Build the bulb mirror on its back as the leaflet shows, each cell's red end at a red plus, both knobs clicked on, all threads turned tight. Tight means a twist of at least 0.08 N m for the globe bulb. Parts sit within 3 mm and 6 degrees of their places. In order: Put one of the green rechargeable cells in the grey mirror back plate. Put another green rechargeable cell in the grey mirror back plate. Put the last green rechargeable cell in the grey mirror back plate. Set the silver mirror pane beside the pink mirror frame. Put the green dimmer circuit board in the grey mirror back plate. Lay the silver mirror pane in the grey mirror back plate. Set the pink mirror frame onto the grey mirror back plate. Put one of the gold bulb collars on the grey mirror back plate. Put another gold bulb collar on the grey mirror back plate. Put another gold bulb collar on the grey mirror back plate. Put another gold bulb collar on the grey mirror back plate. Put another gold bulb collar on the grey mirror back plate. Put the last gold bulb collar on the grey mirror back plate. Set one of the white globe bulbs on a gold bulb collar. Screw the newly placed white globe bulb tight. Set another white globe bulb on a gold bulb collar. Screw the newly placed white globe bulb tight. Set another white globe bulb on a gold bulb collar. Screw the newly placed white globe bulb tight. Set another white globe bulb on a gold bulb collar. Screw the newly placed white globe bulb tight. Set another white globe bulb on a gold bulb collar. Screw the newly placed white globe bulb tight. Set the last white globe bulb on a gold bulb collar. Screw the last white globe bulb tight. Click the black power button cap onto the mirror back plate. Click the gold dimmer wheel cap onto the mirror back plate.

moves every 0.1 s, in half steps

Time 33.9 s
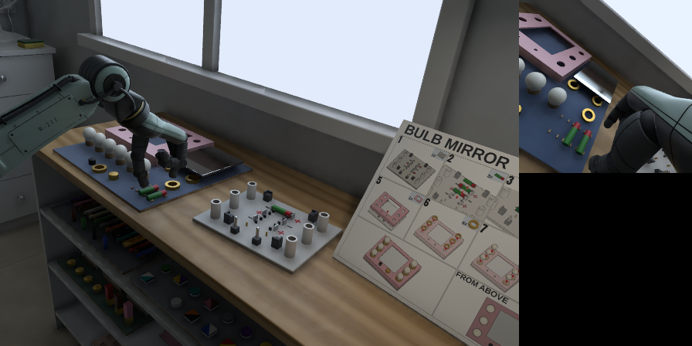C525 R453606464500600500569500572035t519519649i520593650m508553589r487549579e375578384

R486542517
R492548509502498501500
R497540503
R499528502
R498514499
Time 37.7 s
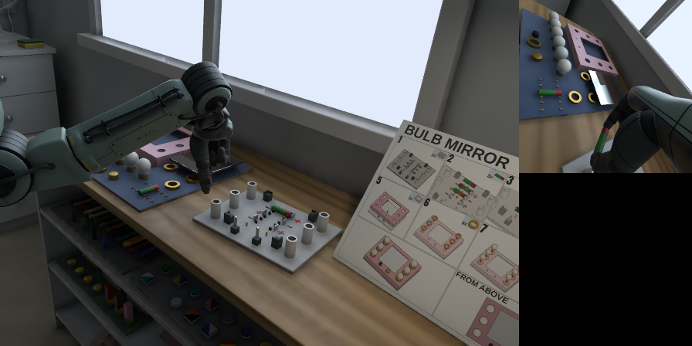C525 R481603459508600501496500600028t519525648i519590650m508553582r487550573e408575401

R551496487500464497500
R551498487501464496500
R551498487501466496500
R551498487501466496500
R551500487501466496500
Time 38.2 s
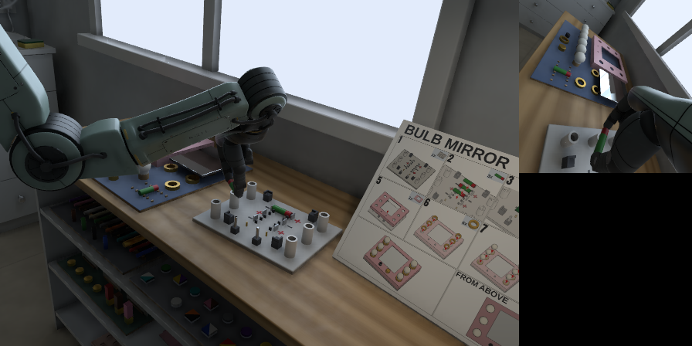C525 R496603456511599505462499592028t519525648i519590650m508553582r487550573e427568404

R551502487501466498500
R554502487501466498500
R554502487501466496500
R551504487501466496500
R547506489503466497500
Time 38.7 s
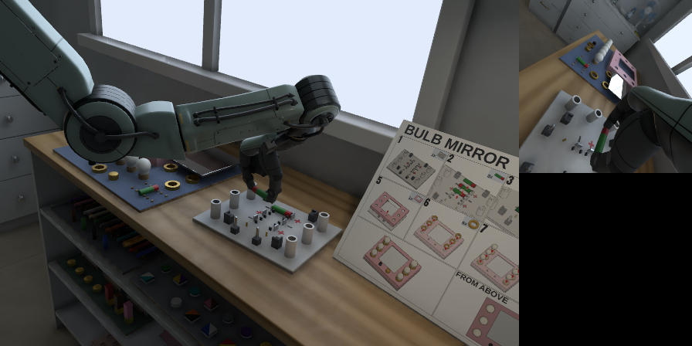C525 R511604453510599511433499574028t519525648i519590650m508553582r487550573e446555407

R544510490503468497500
R530520491500478497500
R514530496500490497500
R504522498501496498500
R500508500
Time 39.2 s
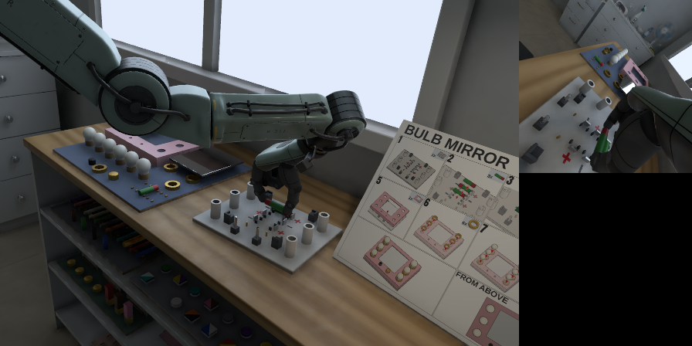C525 R518610451509599514421499561028t519525648i519590650m508553582r487550573e457545409

R500500500
hold
R500500500
R500504500498500499500
R503510500497502497500
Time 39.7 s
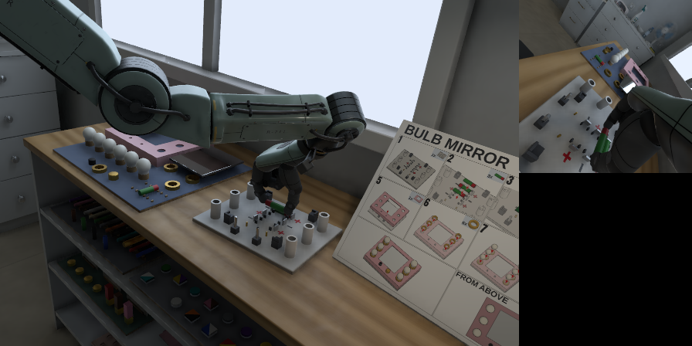C525 R518610451510598514421499561028t519525648i519590650m508553582r487550573e456546409

R501514498
R500514500498500499500
R500510500
R500508500t500503500i500495500
R500506500t500501500i500498500
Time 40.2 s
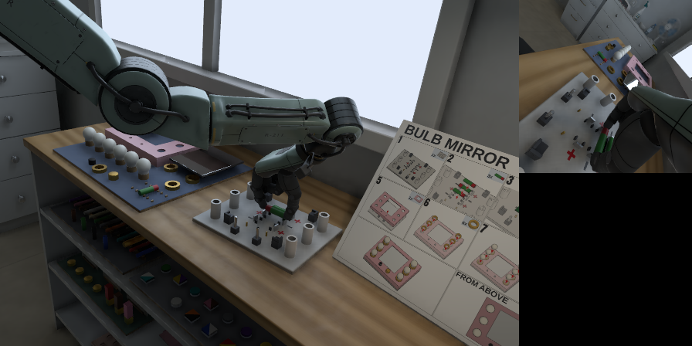C525 R518614451511599513421501562028t519524648i519590650m508553582r487550573e456546409

Rt500500499i500501500
R500500500t500499500
Ri500501500
Rt500499500i500501500
Rt500499500i500501500
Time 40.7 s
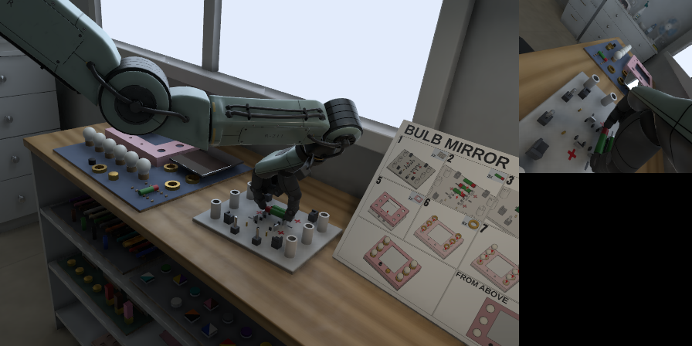C525 R518614451511599513421501562030t519523648i519591650m508553582r487550573e456546409

Rt500498500m500500501r500500501
Rm500500504r500499504
Rm500500505r500499505
Rt500499500m500500505r500499505
R500498500
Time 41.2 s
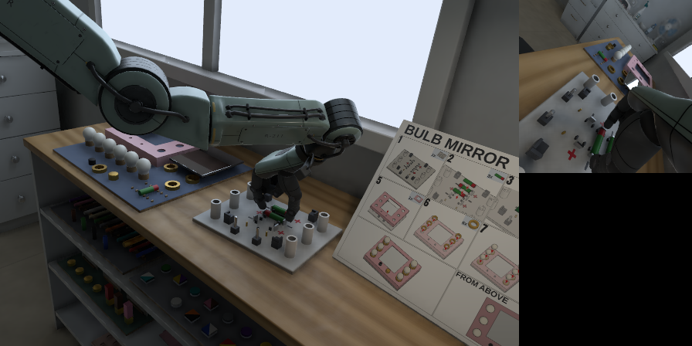C525 R518614451511599513421501562032t519521648i519592650m508552587r487549578e456546409

R500484500m500500502
R499468502500502500500t501498500r500500501
R486464504500512500500i500501500
R471468507499524502500
R458474510497530503500
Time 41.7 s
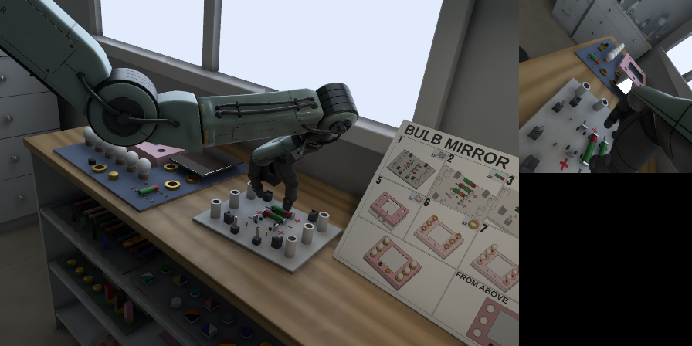C525 R515606452512599511427501569034t520519648i519593650m508552589r487548580e451551408

R452480512497534503500
R447488514497536503500
R445492514499534504500
R443492516499534504500
R446494516499536504500
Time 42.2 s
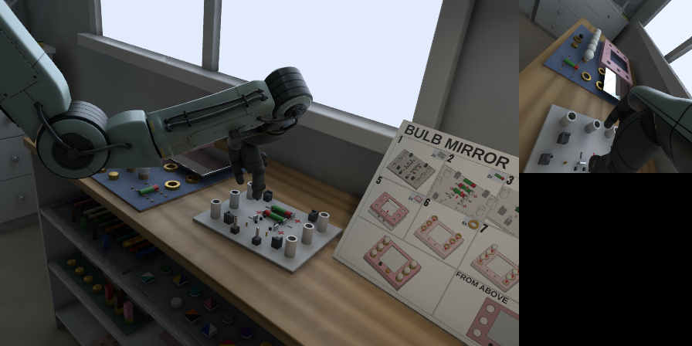C525 R501602455512599505454502589034t520519648i519593650m508552589r487548580e432565405

R445496514499536504500
R445498514499534504500
R447498514502534504500
R447500514502536504500
R446500513499534504500
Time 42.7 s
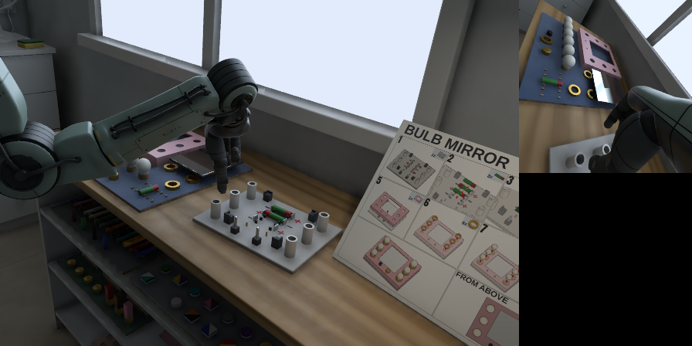C525 R486601459510600500487501599034t520519648i519593650m508552589r487548580e413573402

R446500513499534504500
R447502514502534504500
R447502514502534504500
R446502513500534503500
R446504513500534503500
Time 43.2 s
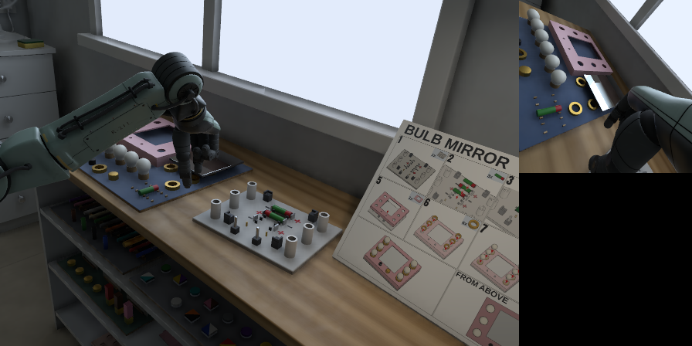C525 R471602463506600498521501598034t520519648i519593650m508552589r487548580e395577398

R446506513503536503500
R446506513503534503500
R446506513502534504500
R447506514502534504500
R449510513503534503500
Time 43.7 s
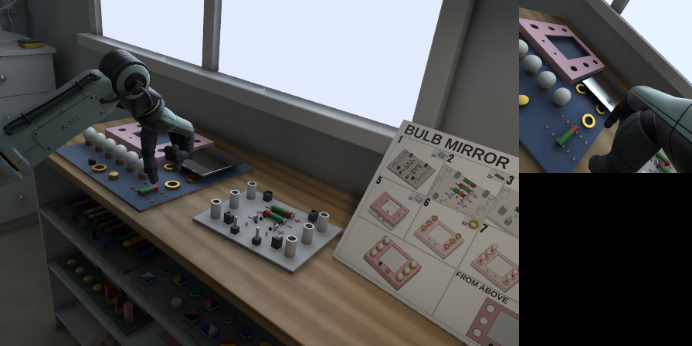C525 R455603466502600498553501585034t520519648i519593650m508552589r487548580e381578389

R449512513503534503500
R462508508502524501500
R485502503502510501500
R497502500
hold
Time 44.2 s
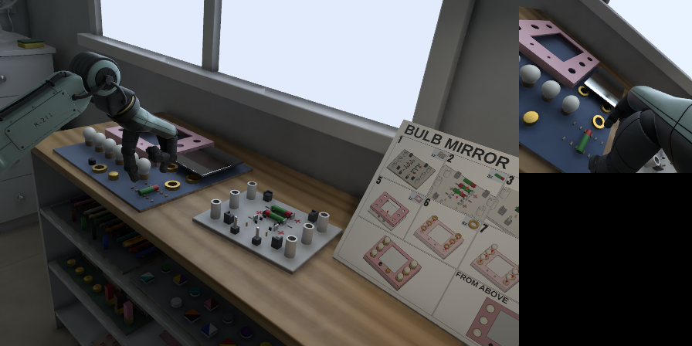C525 R447605468500600500567500574034t520519648i519593650m508552589r487548580e376578383

hold
R497508507500500500500
R489524520
R489538520500502500500
R493546512
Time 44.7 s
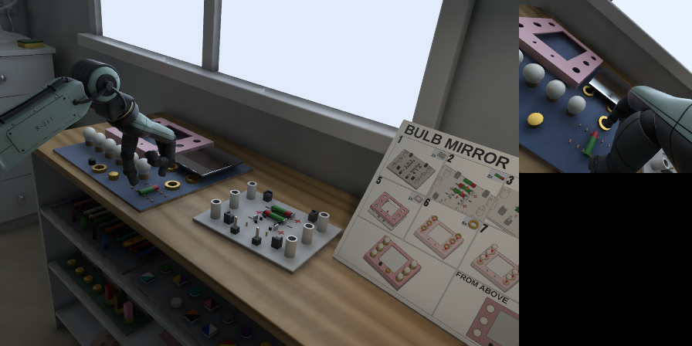C525 R446610471500600499568501573034t520519648i519593650m508552589r487548580e376578383

R495542506
R497532500
R500518500
R500508500
hold
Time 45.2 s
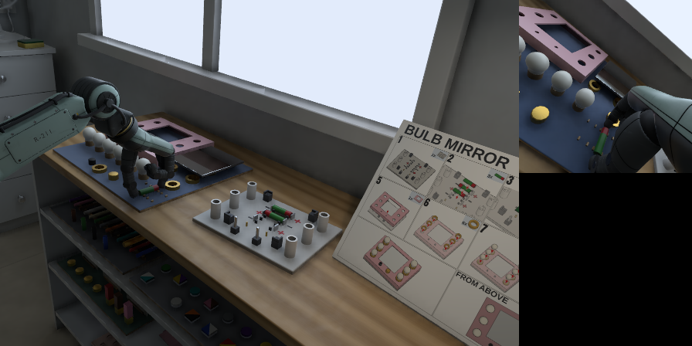C525 R445617472500600500568500573034t520519648i519592650m508552589r487548580e375577381

hold
hold
Rt500502500i500498500
Rt500505500i500495500
hold
Rt500504500i501495500
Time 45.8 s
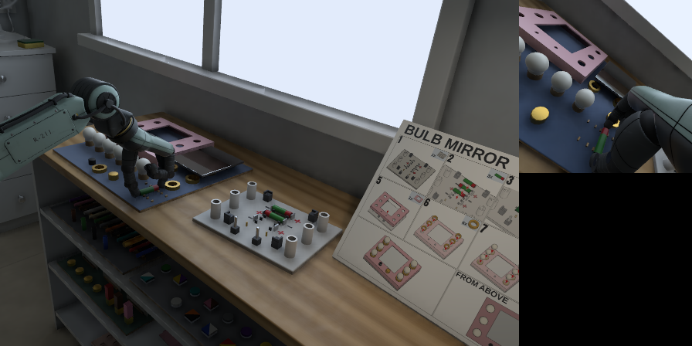C525 R445617472500600500568500573030t520523648i519591650m508552589r487548580e375577381

Rt500503500i501494500
Rt500498500
Rt500501500i501496499r500500499
Rt500503500i501495499m500500497r500500497
Rm500500496r500500496
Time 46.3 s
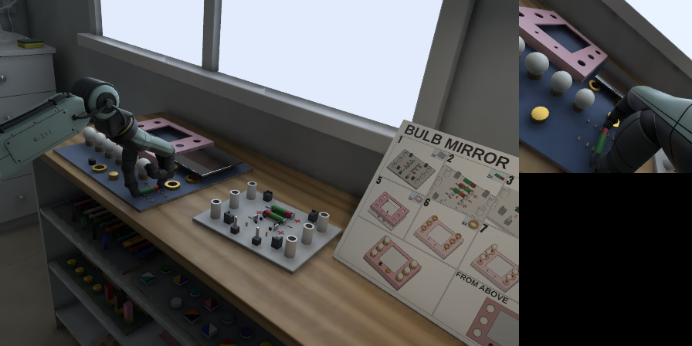C525 R445617472500600500568500573029t520523649i520590650m508552588r487548578e375577381

hold
Rm500500496r500501497
Rr500501497
Rm500500497
hold
hold
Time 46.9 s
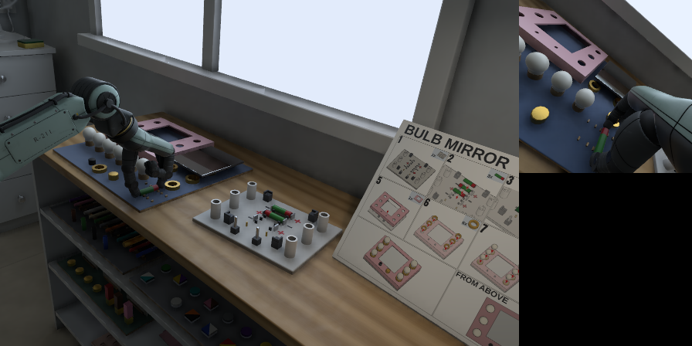C525 R445617472500600500568500573028t520524649i520590650m508552582r487549573e375577381

R498488499
R503470497500502500500
R518458494500516500500
R534458486500528500500
R548466482500534500500
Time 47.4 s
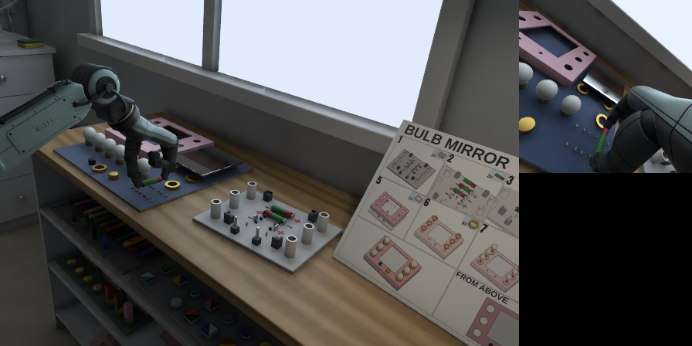C525 R449609470500600500576500565028t520523649i520589650m508552582r487549573e377578384

R556474478500538500500
R560482477498538499500
R563486476498538499500
R563488476498538499500
R563490476498538499500
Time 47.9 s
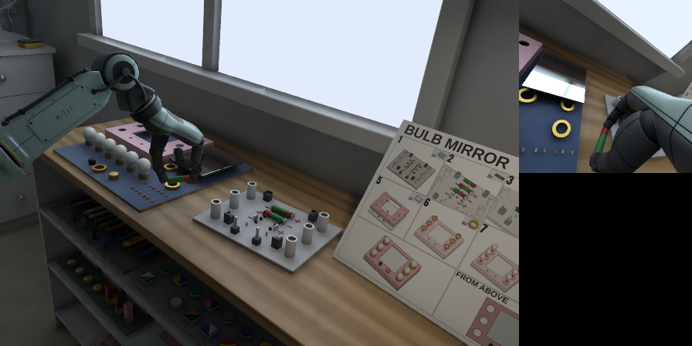C525 R466604464500600500594500534028t520523649i520589650m508552582r487549573e383578391

R563492476498538499500
R563494476498538499500
R563496476500538500500
R563496476498538499500
R563496476498538499500
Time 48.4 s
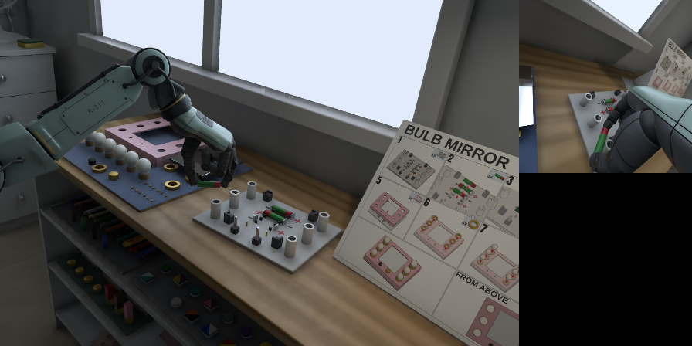C525 R483603457500600500600500497028t520523649i520589650m508552582r487549573e393577400

R563498476498538499500t501504500i500496500
R563500476498536499500
R563500476498536499500
R563502476498538499500
R563504476498538499500
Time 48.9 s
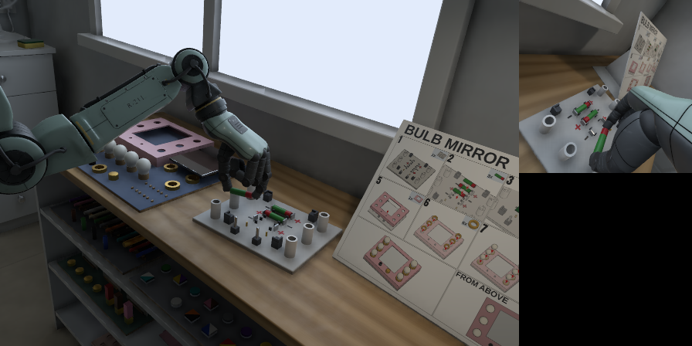C525 R501603450500600500592500462028t520524649i519589650m508552582r487549573e407574409

R560508477500538500500
R556514478500534500500
R537524486498522499500
R515532494500512497500
R504522498
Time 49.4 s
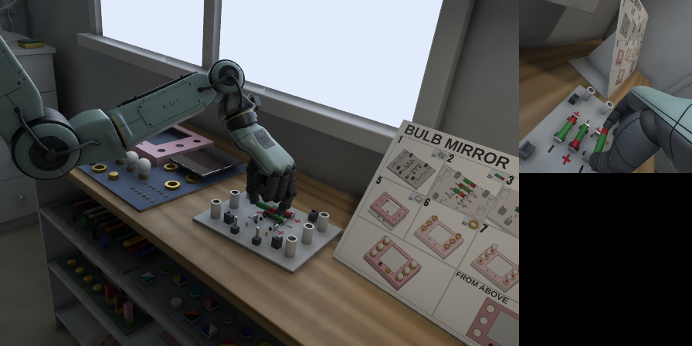C525 R513609446500600500579500439028t520524649i519589650m508552582r487549573e417570414

hold
hold
R498506499
R498514499500498503500
R500516500
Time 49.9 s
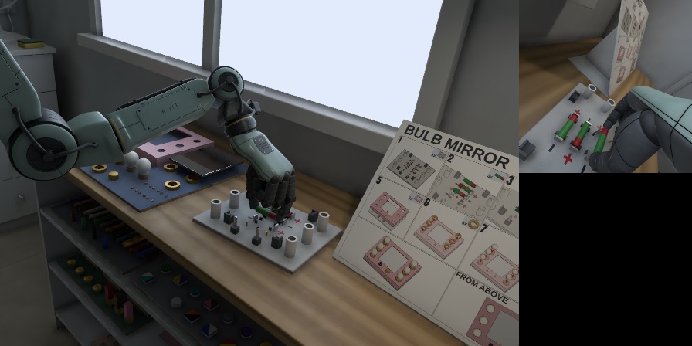C525 R513611445499600500579501439028t520524649i519589650m508552582r487549573e416570414

R502512501
R500510500
R498510499t499503499i500497499
R500506500t500501500i500499500
Rt500499500i500501500
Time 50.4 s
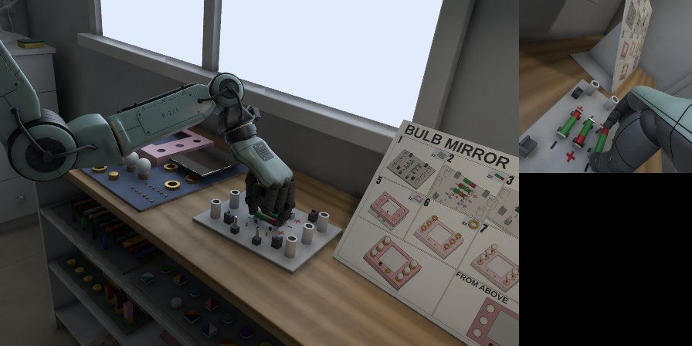C525 R513614445499600500579501439028t520523649i519589650m508552582r487549573e416570413

hold
Rt500499500i500501500
Rt500499500i500501500
Rt500497500i500502500m500500503r500499503
Rm500500505r500499505
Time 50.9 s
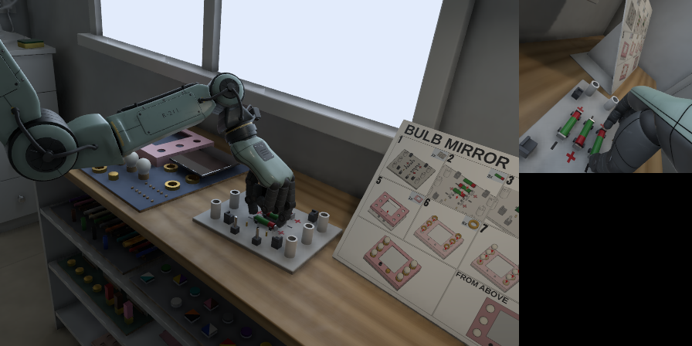C525 R513614445499600500579501439031t520522649i519591650m508552582r487549574e416570413

Rm500500506
Rm500500504r500500503
Rm500500503r500500502
hold
hold
R500480500
